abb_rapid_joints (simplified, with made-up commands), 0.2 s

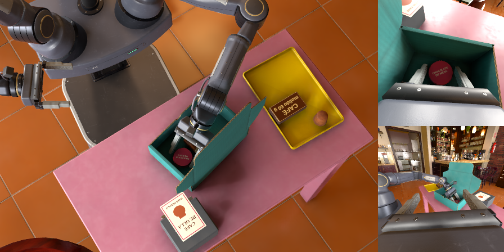R joints 41 -1 0 135 64 84 31, 320 -178 290, 42 90 -7, 90 -42 9, 110. L joints 42 83 72 92 95 -44 -17, 584 48 28, 33 -62 -71, -88 -47 0, 70. Torso joints 583. Base. Camera 1080 -129 1813, -31 13 -94, 44 90 -2
T_ROB_R: MoveAbsJ [41.0,-1.3,-0.3,134.9,64.5,84.4,30.6], v10, fine, tool0;
T_ROB_R: g_MoveTo 110.0;
T_ROB_L: MoveAbsJ [42.0,83.3,72.5,91.9,95.2,-44.0,-17.5], v10, fine, tool0;
T_ROB_L: g_MoveTo 69.7;
Set_torso [582.9];
Set_base [0.0,0.0,0.0];

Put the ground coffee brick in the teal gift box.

T_ROB_L: MoveAbsJ [41.5,81.4,73.8,92.4,96.7,-45.3,-16.7], v40, fine, tool0;
